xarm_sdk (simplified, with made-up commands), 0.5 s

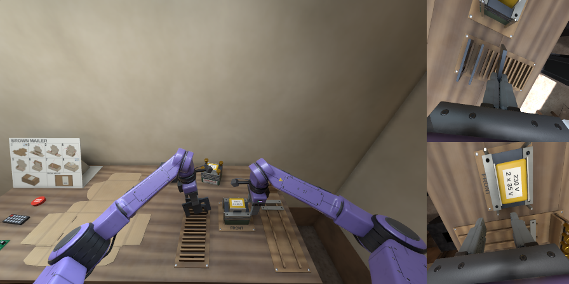R 475 -241 986, 1 0 -100, 99 -16 1, 47. L 522 1 1011, -15 -14 -98, -99 -4 16, 6. Base. Camera 138 -15 1565, 82 -13 -56, -16 -99 0
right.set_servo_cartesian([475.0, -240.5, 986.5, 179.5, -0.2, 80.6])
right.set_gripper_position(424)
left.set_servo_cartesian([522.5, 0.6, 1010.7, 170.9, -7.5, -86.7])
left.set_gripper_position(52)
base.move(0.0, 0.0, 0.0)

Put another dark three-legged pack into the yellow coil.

right.set_servo_cartesian([482.7, -192.1, 1031.8, 180.0, -6.7, 80.6])
right.set_gripper_position(423)
left.set_servo_cartesian([503.5, -18.1, 1023.2, 142.3, -15.0, -51.1])
left.set_gripper_position(0)
base.move(0.0, -0.1, 0.0)
